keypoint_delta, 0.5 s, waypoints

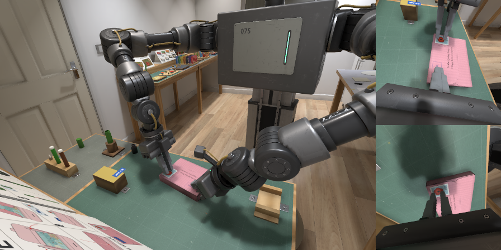R -103 417 493, 22 96 -15, 62 -2 78, 12. L -11 423 420, -54 68 50, 68 0 73, 0. Camera 1265, -4 46 89, 100 8 0

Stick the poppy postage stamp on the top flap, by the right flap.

R489509517536485484521486466 L533517488490501490493501488
